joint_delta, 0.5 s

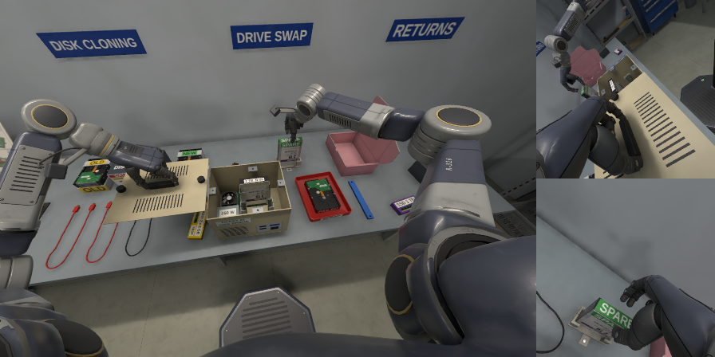R joints 34 92 -99 67 70 -53 44, 676 -208 983, 0 0 -100, 100 -3 0, 42, tips 15 18 125, 24 76 125, 6 75 125, -10 40 66, -21 39 60. L joints 55 70 -59 84 101 -102 -61, 458 236 1042, 0 0 -100, 3 100 0, 44, tips 16 -7 124, 15 -86 126, 6 -45 63, -10 -43 56, -22 -42 51. Torso joints 601. Base. Head -10 52. Camera 109 -12 1455, 60 -11 -79, -17 -98 0

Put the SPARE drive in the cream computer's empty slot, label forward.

R495467472486478539505489t500507500i500494501m500493500l500500499 L500500500501500500500485t501482499i501518499m500500500r500500500l500500500 T501 B500500500
